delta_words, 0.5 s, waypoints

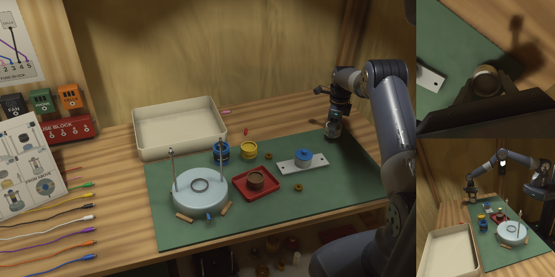R 424 899 1112, 0 100 0, 40 0 91, 57. Base. Camera 1761, -3 64 77, 100 5 0

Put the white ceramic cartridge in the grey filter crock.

R left 180 up 48 near 59 tipaway 0 close 8 B500500500
